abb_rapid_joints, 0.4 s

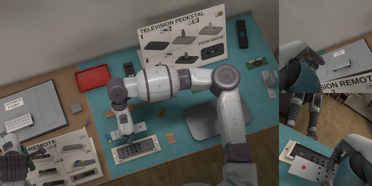R joints 130 39 -90 101 128 -90 -88, 632 -70 73, 2 0 -100, -87 50 -2, 18, tips 24 31 133, 25 85 135, 8 54 88. L joints 112 47 -27 106 61 -115 33, 741 330 336, 0 0 -100, -100 0 0, 119, tips 21 14 152, 30 -130 154, 6 -130 154. Torso joints 257. Base. Camera 156 164 1757, 32 -21 -92, -61 -79 -3
T_ROB_R: MoveAbsJ [130.2,38.6,-89.8,100.6,128.5,-89.6,-87.9], vmax, fine, tool0;
T_ROB_R: g_MoveTo 18.0;
T_ROB_R: Set_thumb [24.0,31.2,133.1];
T_ROB_R: Set_index [25.3,84.9,135.2];
T_ROB_R: Set_middle [8.4,54.2,87.7];
T_ROB_L: MoveAbsJ [112.3,46.5,-26.9,105.5,60.6,-115.1,33.2], vmax, fine, tool0;
T_ROB_L: g_MoveTo 119.0;
T_ROB_L: Set_thumb [21.4,13.5,151.9];
T_ROB_L: Set_index [29.9,-129.6,153.6];
T_ROB_L: Set_middle [5.8,-130.1,154.5];
Set_torso [256.6];
Set_base [0.0,0.0,0.0];

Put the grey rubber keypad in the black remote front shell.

T_ROB_R: MoveAbsJ [129.1,40.8,-90.5,110.6,128.0,-83.7,-82.5], vmax, fine, tool0;
T_ROB_R: g_MoveTo 14.6;
T_ROB_R: Set_thumb [25.0,33.2,132.1];
T_ROB_R: Set_index [25.3,81.9,134.2];
T_ROB_R: Set_middle [8.4,54.7,83.5];
T_ROB_L: MoveAbsJ [112.5,46.4,-27.0,105.4,60.6,-115.2,33.1], vmax, fine, tool0;
Set_torso [255.0];
Set_base [-0.1,0.0,0.0];
